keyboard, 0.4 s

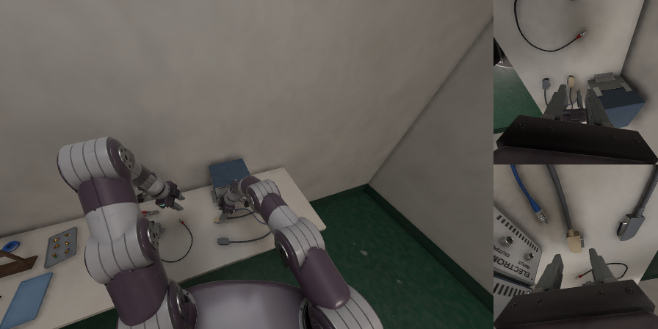R -132 817 483, -42 91 -5, 13 0 -99, 50. L -296 647 432, 24 95 21, -7 -20 98, 38. Base. Camera 891, 0 69 73, 100 0 0

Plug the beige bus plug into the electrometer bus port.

R> d2 f11 s1 L> r1
